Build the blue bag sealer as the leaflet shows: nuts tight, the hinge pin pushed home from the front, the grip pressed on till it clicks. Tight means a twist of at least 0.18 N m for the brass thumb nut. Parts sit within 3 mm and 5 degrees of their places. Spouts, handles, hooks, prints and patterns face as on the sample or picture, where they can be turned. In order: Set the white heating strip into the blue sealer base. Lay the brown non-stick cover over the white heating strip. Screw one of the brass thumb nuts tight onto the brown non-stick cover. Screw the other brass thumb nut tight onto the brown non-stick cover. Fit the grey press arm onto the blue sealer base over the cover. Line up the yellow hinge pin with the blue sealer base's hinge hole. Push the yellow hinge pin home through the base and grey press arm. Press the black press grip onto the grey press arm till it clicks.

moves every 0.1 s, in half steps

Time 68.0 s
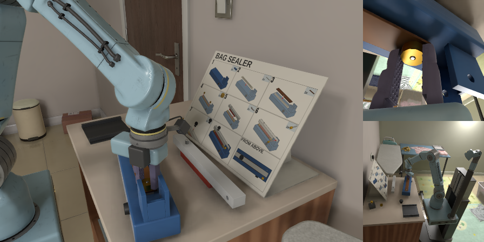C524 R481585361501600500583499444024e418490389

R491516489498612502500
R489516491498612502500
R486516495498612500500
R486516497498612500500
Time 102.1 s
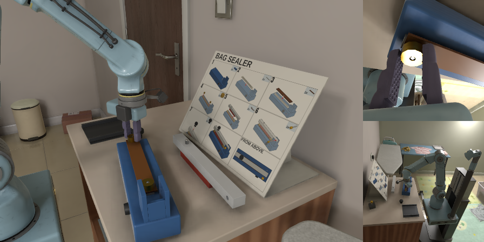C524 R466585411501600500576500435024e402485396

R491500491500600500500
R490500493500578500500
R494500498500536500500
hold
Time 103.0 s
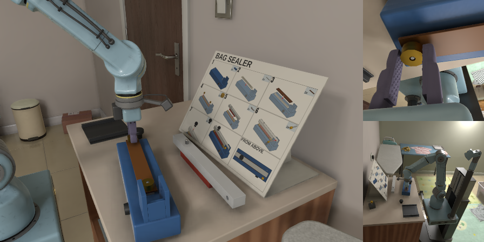C524 R465585410500600500531500405027e400485395

R504500498500472500500
R508500503500446500500
R508500505500422500500
R508500507500406500500
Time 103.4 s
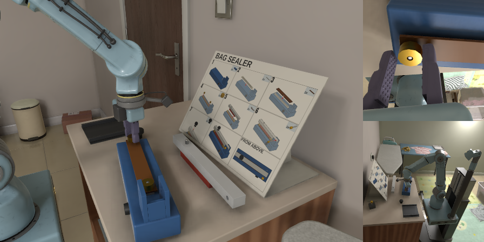C524 R466585410501600500564500423032e401485395

R507500509500400500500
R505500510500398502500
R503500512500396502500
R501500514500394500500
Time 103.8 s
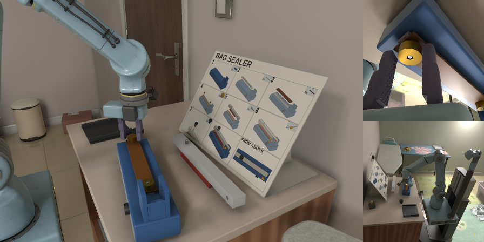C524 R467585412500600500599500488032e403486396

R499500514500394500500
R497500512500396500500
R493500512502398500500
R491500509502396500500
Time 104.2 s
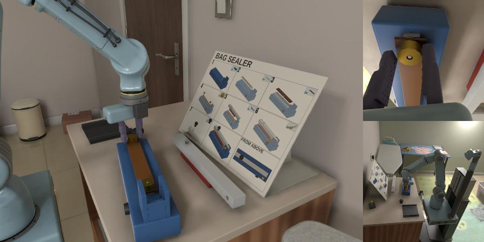C524 R466585415500600500578499562032e403486395

R489500507500396500500
R490500505500396500500
R488500503500396500500
R488500501500398500500
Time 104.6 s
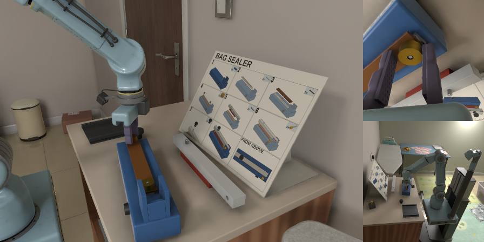C524 R464585416500600500511500599032e402485394

R486500499500400500500
R488500497500400500500
R490500495500400500500
R490500493500402500500
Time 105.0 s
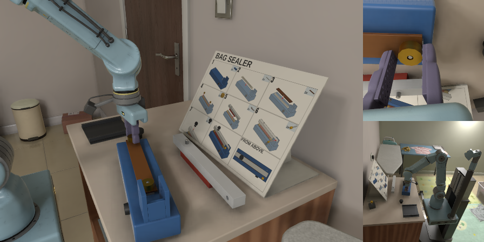C524 R462585416500600500440500580032e400485393

R491500489500404500500
R493500489502406500500
R497500488502406500500
R499500488500406500500
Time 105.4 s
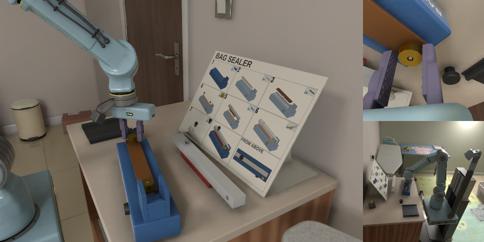C524 R460585413500600500402500521032e399484391

R501500488500404500500
R501500488500404500500
R503500490500406500500
R507500490500406500500
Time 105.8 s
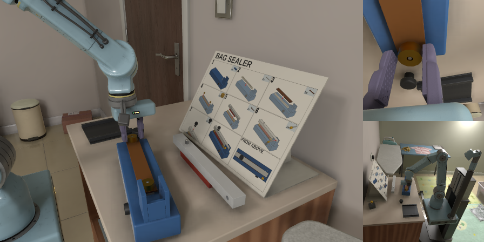C524 R460585411501600500413500451032e398484390

R509500493502404500500
R510500495502406502500
R510500497500424500500
R506500500500460500500
